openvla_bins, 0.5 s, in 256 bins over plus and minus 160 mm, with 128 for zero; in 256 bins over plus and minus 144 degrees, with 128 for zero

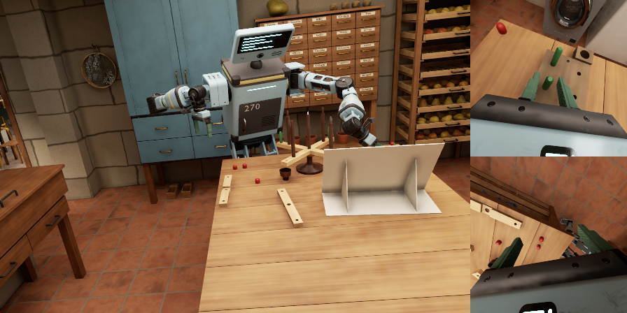R -163 -120 1842, 11 93 36, -60 -23 77, 110. L 736 -42 1814, 80 51 30, 13 35 -93, 35. Base. Camera 1567, -11 -93 -36

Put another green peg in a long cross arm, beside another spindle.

128 128 128 128 128 128 255 130 127 128 128 128 128 0 128 128 128
